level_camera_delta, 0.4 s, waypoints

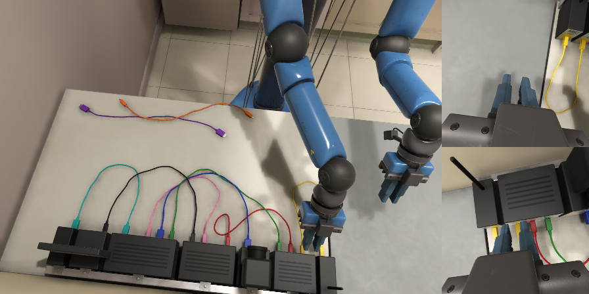R 256 781 80, -5 83 -55, -99 0 10, 16. L 456 731 193, -5 87 -50, -100 0 10, 16. Base. Camera 888, 3 91 41, 100 -3 0

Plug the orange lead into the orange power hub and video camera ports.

R427505589503550499500 L469509562502479500500 B500500500
